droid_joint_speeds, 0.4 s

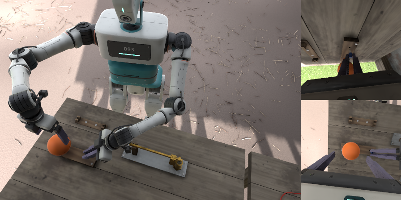R joints 95 40 -79 76 -90 104 -132, 546 -267 180, 0 0 -100, 20 98 0, 128. L joints 58 4 -51 66 -109 67 -38, 568 -136 70, 12 -70 -70, 99 16 1, 14. Torso joints 337. Base. Camera 862 163 972, -58 -4 -81, -12 99 4

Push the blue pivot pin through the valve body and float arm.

[0.00, 0.00, 0.00, 0.00, 0.00, 0.00, 0.00, 0.00, 0.18, 0.30, -0.03, 0.48, 0.04, 0.31, -0.17, 1.00, 0.000, 0.000, 0.000, 0.000]
